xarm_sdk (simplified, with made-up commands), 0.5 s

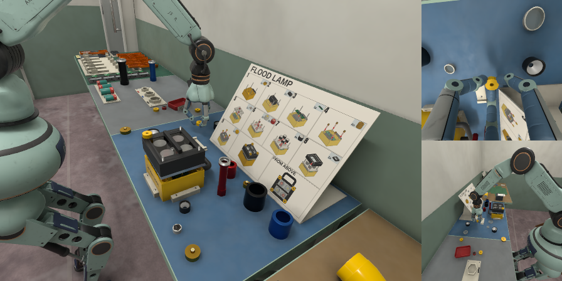R 501 -160 57, 0 0 -100, 82 -57 0, 19, tips 0 -17 146, 15 9 146, -15 9 146. Base. Camera 124 -820 459, 46 71 -53, 85 -52 5
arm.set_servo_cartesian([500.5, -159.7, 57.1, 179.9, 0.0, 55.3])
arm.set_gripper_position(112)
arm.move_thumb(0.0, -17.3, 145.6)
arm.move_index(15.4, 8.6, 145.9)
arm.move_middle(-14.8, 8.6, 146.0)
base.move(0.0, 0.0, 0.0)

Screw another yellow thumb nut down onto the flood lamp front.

arm.set_servo_cartesian([472.3, -210.0, 128.3, 180.1, -0.4, 107.9])
arm.set_gripper_position(26)
arm.move_thumb(0.0, -6.6, 140.3)
arm.move_index(0.5, 0.6, 138.0)
arm.move_middle(-0.2, -0.2, 137.4)
base.move(0.0, -0.1, 0.0)
